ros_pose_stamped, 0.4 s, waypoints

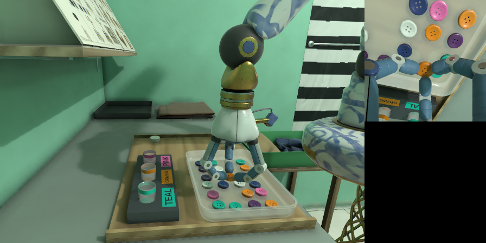R 470 186 854, 0 0 -100, 12 99 0, 19, tips 0 -18 132, 15 9 132, -15 8 132. Base. Camera 570 591 1092, 0 -96 -28, -100 0 2
pose: {position: {x: 0.4701, y: 0.1862, z: 0.8545}, orientation: {x: 0.059, y: 0.998, z: 0.001, w: 0.000}}
gripper: {position: 0.0192}
thumb: {thumb_x: 0.0000, thumb_y: -0.0179, thumb_z: 0.1319}
index: {index_x: 0.0154, index_y: 0.0092, index_z: 0.1317}
middle: {middle_x: -0.0147, middle_y: 0.0084, middle_z: 0.1319}
base: {forward: 0.0000, left: 0.0000, turn_left: 0.000}

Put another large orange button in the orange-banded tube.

pose: {position: {x: 0.5810, y: 0.1628, z: 0.8777}, orientation: {x: 0.090, y: 0.996, z: -0.001, w: 0.001}}
gripper: {position: 0.0042}
thumb: {thumb_x: 0.0000, thumb_y: -0.0153, thumb_z: 0.1303}
index: {index_x: 0.0118, index_y: 0.0065, index_z: 0.1291}
middle: {middle_x: -0.0116, middle_y: 0.0065, middle_z: 0.1299}
